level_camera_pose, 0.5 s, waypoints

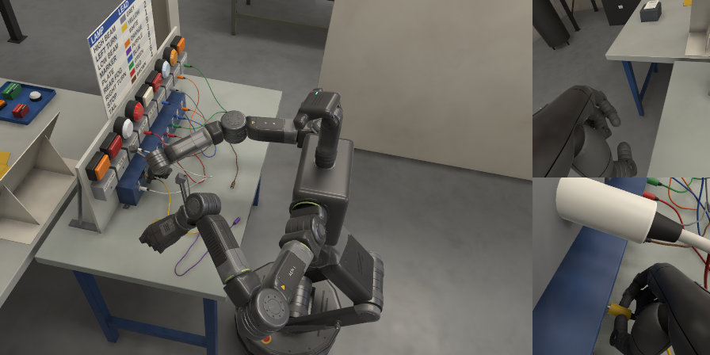R -360 1262 1128, -39 91 -9, 26 21 94, 1, tips 17 35 106, 18 57 108, 7 45 62, -10 43 56, -22 42 50. L -225 1018 690, -17 94 30, 87 0 49, 12, tips 17 -28 106, 18 -66 107, 7 -44 74, -10 -40 66, -22 -39 60. Base. Camera 1299, 6 73 68, 100 -8 0
R410815532461591491526521594001t500500500i500500500m500500500r500500500l500500500 L444755423483594530587500549012t500500500i500500500m500500500r500500500l500500500 B500500500

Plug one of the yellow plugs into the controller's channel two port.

R408815533460591492528521594000t505522487i505479484r500500499l501499500 Lt500501500i500499500
